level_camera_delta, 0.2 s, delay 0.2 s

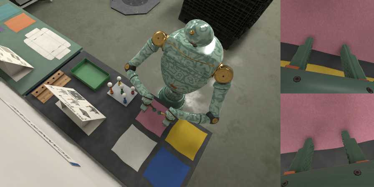R 95 1206 504, 0 100 1, -59 1 -81, 49. L 260 1201 382, 0 100 0, 60 1 80, 49. Base. Camera 1227, 3 88 47, 100 -4 0

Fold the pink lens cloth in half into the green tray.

R500505501500500500500 L500505500500500500500
